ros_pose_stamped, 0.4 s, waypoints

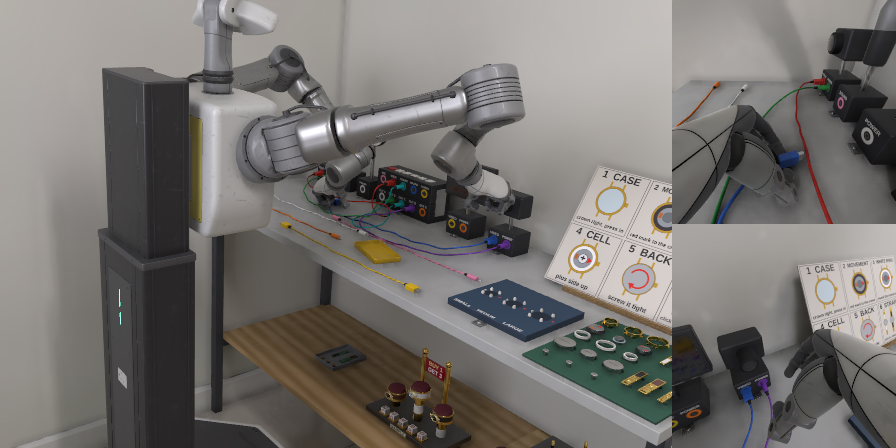R 646 -280 146, 40 42 -81, 72 -70 0, 22, tips 15 24 122, 17 77 124, 7 47 80, -11 44 71. L 629 274 4, 57 14 -81, 24 -97 0, 6, tips 17 -34 122, 19 -67 124, 7 -47 80, -11 -44 71. Base. Camera -718 -1358 655, 60 73 -32, 78 -62 6
right_pose: {position: {x: 0.6458, y: -0.2798, z: 0.1459}, orientation: {x: -0.878, y: -0.369, z: -0.281, w: 0.120}}
right_gripper: {position: 0.0222}
right_thumb: {thumb_x: 0.0153, thumb_y: 0.0238, thumb_z: 0.1221}
right_index: {index_x: 0.0170, index_y: 0.0772, index_z: 0.1236}
right_middle: {middle_x: 0.0071, middle_y: 0.0472, middle_z: 0.0800}
right_ring: {ring_x: -0.0108, ring_y: 0.0437, ring_z: 0.0711}
left_pose: {position: {x: 0.6293, y: 0.2737, z: 0.0040}, orientation: {x: -0.945, y: -0.114, z: -0.304, w: 0.037}}
left_gripper: {position: 0.0062}
left_thumb: {thumb_x: 0.0170, thumb_y: -0.0345, thumb_z: 0.1220}
left_index: {index_x: 0.0186, index_y: -0.0672, index_z: 0.1237}
left_middle: {middle_x: 0.0066, middle_y: -0.0467, middle_z: 0.0802}
left_ring: {ring_x: -0.0106, ring_y: -0.0436, ring_z: 0.0714}
base: {forward: 0.0000, left: 0.0000, turn_left: 0.000}

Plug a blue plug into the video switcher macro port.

right_pose: {position: {x: 0.6459, y: -0.2796, z: 0.1459}, orientation: {x: -0.878, y: -0.369, z: -0.281, w: 0.120}}
right_gripper: {position: 0.0218}
right_thumb: {thumb_x: 0.0154, thumb_y: 0.0237, thumb_z: 0.1221}
right_middle: {middle_x: 0.0071, middle_y: 0.0469, middle_z: 0.0795}
right_ring: {ring_x: -0.0108, ring_y: 0.0438, ring_z: 0.0712}
left_pose: {position: {x: 0.6292, y: 0.2741, z: 0.0031}, orientation: {x: -0.945, y: -0.114, z: -0.304, w: 0.037}}
left_gripper: {position: 0.0000}
left_thumb: {thumb_x: 0.0180, thumb_y: -0.0385, thumb_z: 0.1220}
left_index: {index_x: 0.0186, index_y: -0.0622, index_z: 0.1237}
left_middle: {middle_x: 0.0065, middle_y: -0.0469, middle_z: 0.0805}
left_ring: {ring_x: -0.0111, ring_y: -0.0435, ring_z: 0.0715}
base: {forward: 0.0000, left: 0.0001, turn_left: 0.000}
